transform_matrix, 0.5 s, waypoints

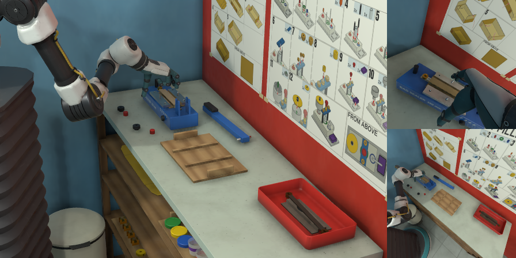R 500 -442 93, 22 -6 -97, 49 -86 16, 96, tips 15 -12 123, 23 105 124, 6 106 125, -10 40 66, -21 39 60. Base. Camera -1464 -777 859, 90 10 -42, 11 -99 0
matrix: 0.845 0.488 0.218 0.500 0.511 -0.858 -0.056 -0.442 0.160 0.159 -0.974 0.093; gripper: 0.096; thumb: 0.015 -0.012 0.123; index: 0.023 0.105 0.124; middle: 0.006 0.106 0.125; ring: -0.010 0.040 0.066; little: -0.021 0.039 0.060
base: 0.000 0.000 0.000

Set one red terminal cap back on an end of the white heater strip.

matrix: 0.868 0.486 0.099 0.482 0.491 -0.870 -0.031 -0.371 0.071 0.075 -0.995 0.085; gripper: 0.067; thumb: 0.015 0.003 0.125; index: 0.023 0.085 0.125; middle: 0.006 0.083 0.125
